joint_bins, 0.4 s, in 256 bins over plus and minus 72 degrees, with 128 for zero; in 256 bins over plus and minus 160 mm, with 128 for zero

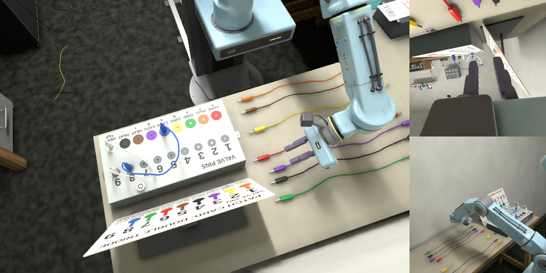R joints -13 52 -10 74 -73 87 -84, 674 -66 113, -4 -81 -59, 100 -4 -1, 24. Torso joints 454. Camera 871 -313 780, -42 7 -91, 30 95 -7

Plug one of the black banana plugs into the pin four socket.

125 141 125 121 124 127 135 83 128
